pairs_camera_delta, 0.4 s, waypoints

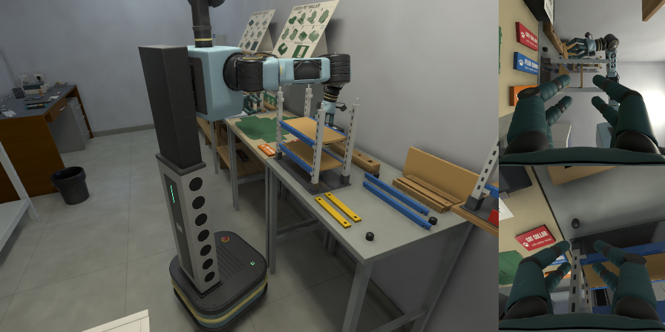R 334 -174 1233, -19 89 42, 15 45 -88, 32, tips 19 -24 131, 19 24 131, -19 24 131, -19 -25 131. L 42 -323 1402, 77 28 -58, -4 -88 -47, 30, tips 18 23 131, 19 -24 131, -19 -23 131, -19 23 131. Base. Camera 1350, -3 -88 -47

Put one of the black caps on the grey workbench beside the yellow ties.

R: position x=-7 y=+68 z=+47 rotation rx=+0.0 ry=-12.1 rz=-4.2 grip=-1 index index_x=+0 index_y=+0 index_z=+0 middle middle_x=+0 middle_y=+0 middle_z=+0 ring ring_x=+0 ring_y=+0 ring_z=+0 | L: position x=+0 y=+0 z=+0 rotation rx=-0.1 ry=+0.0 rz=+0.0 grip=+1 thumb thumb_x=+0 thumb_y=+0 thumb_z=+0 index index_x=+0 index_y=+0 index_z=+0 middle middle_x=+0 middle_y=+0 middle_z=+0 ring ring_x=+0 ring_y=+1 ring_z=+0
